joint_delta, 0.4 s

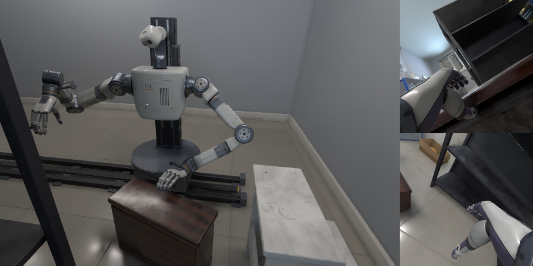R joints -21 63 52 132 74 -93 19, 375 -433 584, 0 0 -100, 100 0 0, 96, tips 15 -12 123, 21 106 124, 4 106 125, -13 107 122, -28 104 102. L joints 32 47 -95 107 -81 -60 125, 462 81 329, 76 -36 -54, -48 23 -84, 63, tips 14 -6 124, 21 -84 125, 4 -84 125, -13 -84 122, -27 -86 109. Torso joints 218. Base. Camera 1242 286 983, -91 -5 -42, -6 100 2

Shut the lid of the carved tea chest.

R500499500500500500500500 L493492498480483494516483t501491499i500500500m500500500r500500500l500499500 B500500500
